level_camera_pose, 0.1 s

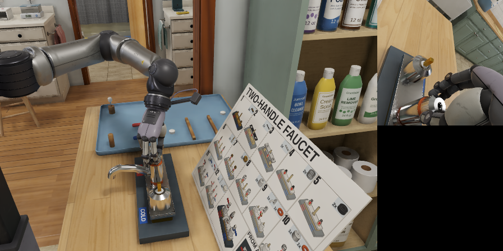R -84 433 596, 0 100 0, -34 0 -94, 21, tips 13 21 104, 21 53 105, 5 57 106, -8 36 47. Base. Camera 1438, -1 50 86, 100 1 0
R479608399500600500466500406021t500500500i500500500m500500500r500500500 B500500500

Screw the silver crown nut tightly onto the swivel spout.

R478608399499600500465500406025t500498500i500503500m501503500
